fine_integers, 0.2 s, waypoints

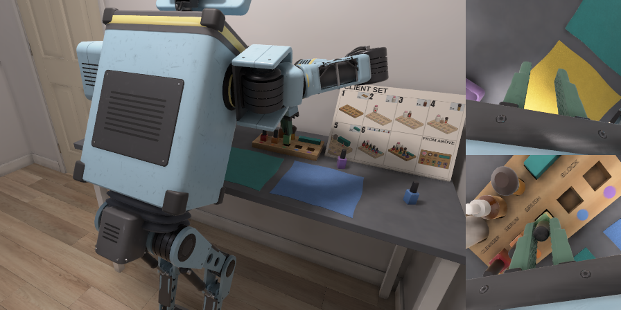R 449 -224 887, 27 -16 -95, -50 -86 0, 17. L 366 124 995, 16 -36 -92, -91 -41 0, 31. Base. Camera -608 -497 1314, 80 39 -45, 44 -90 1
44947,-22386,88729,29164,-7870,4719,1725,36639,12439,99500,24184,-15604,4978,3094,0,0,0

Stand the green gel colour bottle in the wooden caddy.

44926,-22373,88669,29168,-7861,4707,1055,36634,12452,99512,24182,-15609,4981,3094,6,-3,1
